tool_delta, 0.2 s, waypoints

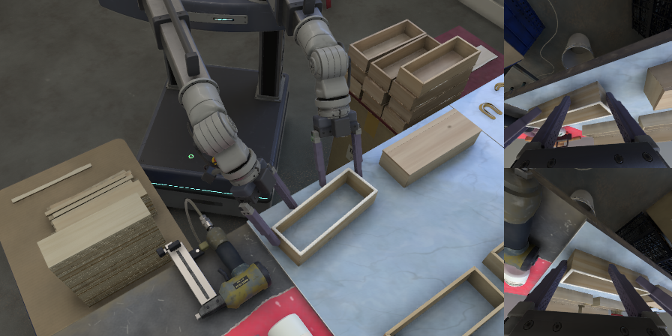R 62 828 498, 52 82 -24, 41 1 91, 80. L 188 828 607, 16 82 -55, 96 0 27, 69. Camera 1113, 0 80 61, 100 0 0

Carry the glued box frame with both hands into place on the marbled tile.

R498506501498500498483 L499496501501500500494
